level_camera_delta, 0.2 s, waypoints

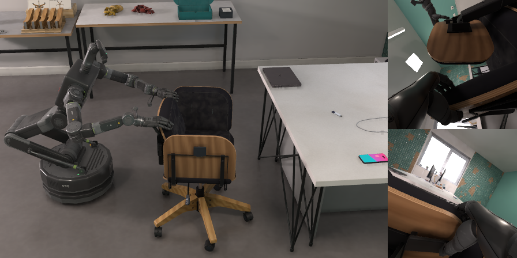R -161 1393 2245, 62 77 16, 78 -61 -13, 83, tips 14 -4 125, 21 98 126, 5 90 126, -13 90 121, -28 92 108. L -111 1448 2713, 97 22 -4, -4 38 93, 52, tips 15 -10 124, 22 -76 125, 4 -78 125, -12 -77 121, -27 -77 109. Base. Camera 2197, 0 53 85, 100 -1 0

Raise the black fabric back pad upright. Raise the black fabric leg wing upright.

R512504499501501508484t505520502i499490502m499490499r500500500l500500500 L498488458518500499486t502472495i498506500m500503499r500504499l500500500 B500500500
